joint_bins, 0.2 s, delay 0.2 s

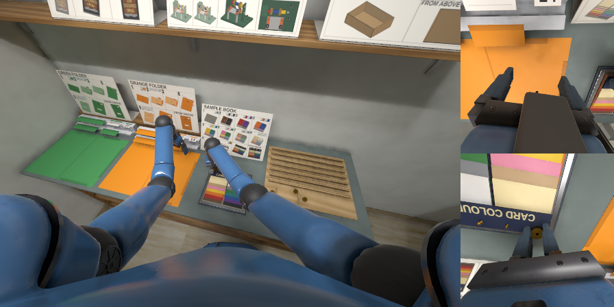R joints -35 39 49 0 -88 26, 547 113 49, 0 0 -100, -16 99 0, 24. L joints 13 34 68 2 -98 -34, 634 339 112, 8 -1 -100, -36 -93 -2, 94. Torso joints 756. Base. Camera 102 4 833, 58 3 -81, 6 -100 0

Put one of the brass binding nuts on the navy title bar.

128 128 128 128 128 214 32 128 128 128 128 128 128 255 128 128 128 128
